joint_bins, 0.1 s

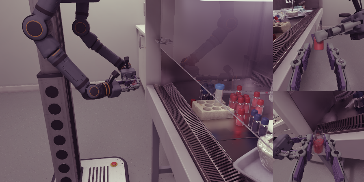R joints -40 -3 77 139 -55 49, 267 -78 866, 86 50 -7, 42 -78 -47, 24. L joints -16 -3 66 86 -79 47, 268 -34 851, 12 -99 -12, -99 -11 -6, 38. Torso joints 880. Camera 162 -1139 1249, 10 92 -37, 99 -12 -2

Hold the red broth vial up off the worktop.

128 128 128 128 128 128 33 129 126 127 126 129 128 92 128
